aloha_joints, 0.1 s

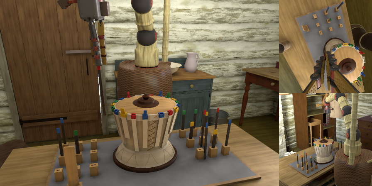R joints 43 35 11 60 1 80 -102, 552 -474 461, -8 9 -99, -85 51 11, 2. Torso joints 410. Base. Camera 1141 -642 551, -84 44 -32, 47 88 0
[0.744, 0.617, 0.192, 1.048, 0.014, 1.395, -1.775, 0.01, 0.410, 0.000, 0.000, 0.000]

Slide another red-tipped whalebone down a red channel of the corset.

[0.695, 0.611, 0.163, 1.025, 0.034, 1.490, -1.641, 0.00, 0.410, 0.000, 0.000, 0.000]
